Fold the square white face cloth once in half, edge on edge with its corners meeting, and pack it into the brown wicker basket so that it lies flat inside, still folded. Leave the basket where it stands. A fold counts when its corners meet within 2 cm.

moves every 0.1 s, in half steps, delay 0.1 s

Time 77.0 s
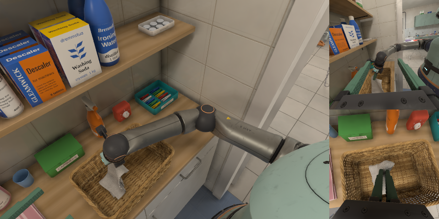C546 R449673351475591533581501558007e529623362 L445601290554507584584505446080e447654212

R535546538506498485500
R533548538507498487500
R533548536507500489500
R533548538507502489500
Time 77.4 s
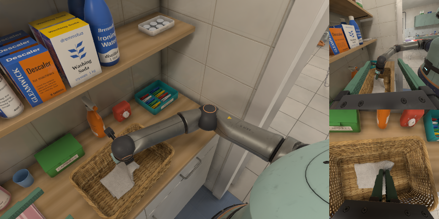C546 R457683359484591538580490560007e532627366 L445601290554507584584505446080e447654212

R530546535505500489500
R526544533505498491500
R523544527505498493500
R523542525503498494500
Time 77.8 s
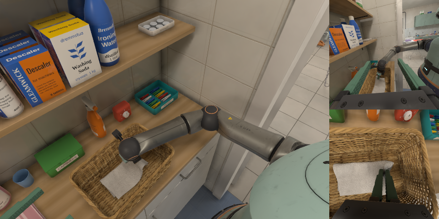C546 R463693367490590542578481559007e536631369 L445601290554507584584505446080e447654212

R519540522502498496500
R516536518502500498500
R512528513502500500500
R507520507
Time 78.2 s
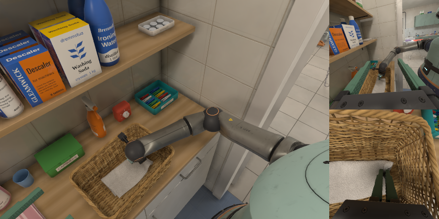C546 R468702372493590543577478560007e538635371 L445601290554507584584505446080e447654212

hold
R500502502
hold
hold
R500500500500500500530
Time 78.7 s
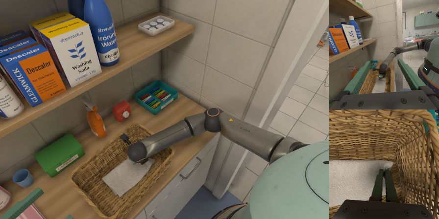C546 R469705373492590544577478560007e539636371 L445601290554507584584505446080e447654212

hold
hold
hold
hold
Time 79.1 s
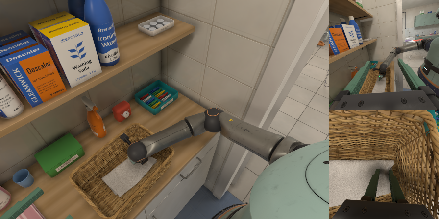C546 R469705373492590544577478560030e539636371 L445601290554507584584505446080e447654212

hold
R500494500
R500484498498500502500
R497468494497498504500
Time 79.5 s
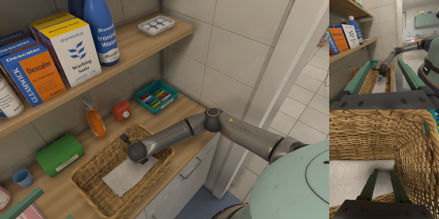C546 R469704373492590544577478560037e539636371 L445601290554507584584505446080e447654212

R495452489497496504500
R483446480493494509491
R464450468491492513500
R449464458490490513481
